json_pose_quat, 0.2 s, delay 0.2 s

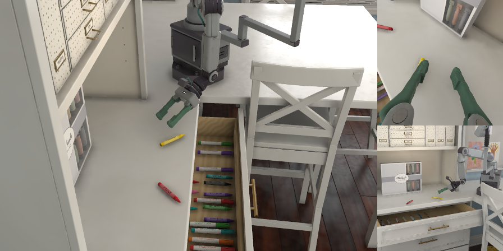R 382 259 948, 87 -4 -50, -7 -100 -5, 50. Camera 1108 1200 1727, -54 -62 -56, -75 66 0
{"arm": {"position": [0.382, 0.259, 0.948], "rotation": [0.003, -0.865, 0.041, -0.501], "gripper": 0.050}}

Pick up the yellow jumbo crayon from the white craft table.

{"arm": {"position": [0.374, 0.290, 0.942], "rotation": [0.037, -0.863, 0.049, -0.501]}}
